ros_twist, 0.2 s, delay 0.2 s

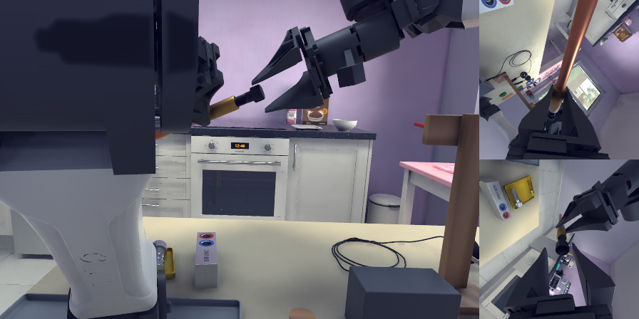R 298 163 294, 24 89 -39, -36 46 81, 46. L 321 259 259, 65 -64 -41, 64 16 75, 21. Camera -198 197 288, 98 0 -19, 1 -100 3

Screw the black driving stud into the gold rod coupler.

right_twist: {linear: {x: 0.007, y: 0.009, z: 0.007}, angular: {x: -0.49, y: -1.97, z: 0.88}}
right_gripper: {position: 0.046}
left_twist: {linear: {x: 0.000, y: 0.000, z: 0.000}, angular: {x: 0.00, y: 0.00, z: 0.00}}
left_gripper: {position: 0.011}
